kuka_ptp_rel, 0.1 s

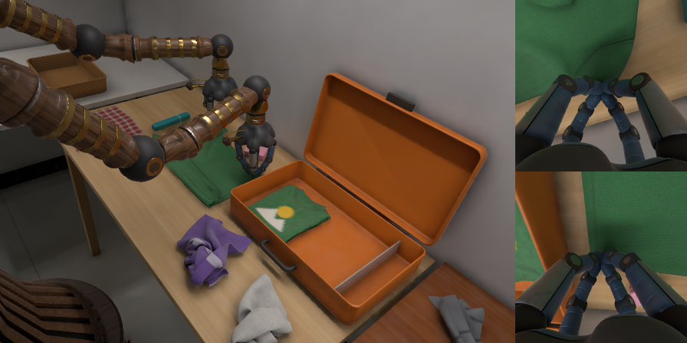R joints -7 36 -7 66 -1 -102 -34, 784 -136 48, 0 -8 -100, 70 71 -6, 3, tips 0 -11 181, 11 0 181, 0 12 181, -12 0 181. L joints 16 53 -56 56 41 -92 -42, 835 149 75, 1 0 -100, -36 93 0, 7, tips 0 14 175, 10 2 172, 0 -12 173, -12 1 173. Torso joints 410. Base. Camera 101 -931 850, 52 59 -61, 79 -61 8

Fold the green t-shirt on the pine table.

R: PTP_REL {A1 0.01, A2 -0.09, A3 0.00, A4 0.41, A5 -0.01, A6 -0.32, A7 -0.01}
R: GRIP(0.0)
L: PTP_REL {A1 0.25, A2 -0.14, A3 0.21, A4 0.71, A5 0.03, A6 -0.75, A7 0.75}
L: GRIP(0.0)
